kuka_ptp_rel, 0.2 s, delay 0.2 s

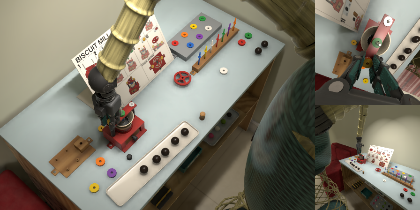R joints 123 -6 30 103 -47 -31 -30, 681 87 958, 0 0 -100, -100 -8 0, 22. Torso joints 791. Base. Camera 146 552 2062, 33 -46 -83, -81 -58 0

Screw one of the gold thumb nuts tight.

PTP_REL {A1 -2.04, A2 3.23, A3 3.14, A4 -0.01, A5 -6.35, A6 -3.29, A7 -17.67}
GRIP(33.3)
